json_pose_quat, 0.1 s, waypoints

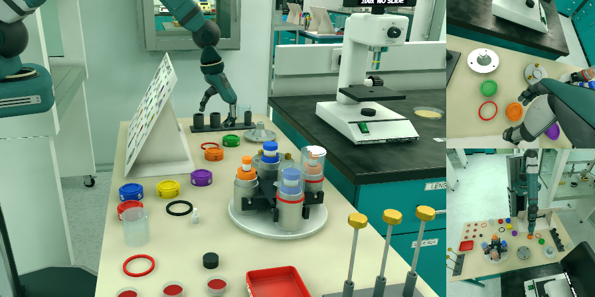R 563 -165 127, -22 42 -88, 57 -67 -47, 63, tips 15 8 125, 21 86 126, 4 86 125. Base. Camera 67 -1152 485, 43 81 -39, 88 -47 0
{"arm": {"position": [0.563, -0.165, 0.127], "rotation": [0.244, -0.914, -0.322, 0.033], "gripper": 0.063, "thumb": [0.015, 0.008, 0.125], "index": [0.021, 0.086, 0.126], "middle": [0.004, 0.086, 0.125]}, "base": [0.000, 0.000, 0.000]}

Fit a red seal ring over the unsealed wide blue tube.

{"arm": {"position": [0.563, -0.135, 0.115], "rotation": [0.240, -0.914, -0.325, 0.032], "thumb": [0.015, 0.007, 0.125], "index": [0.021, 0.086, 0.125]}}
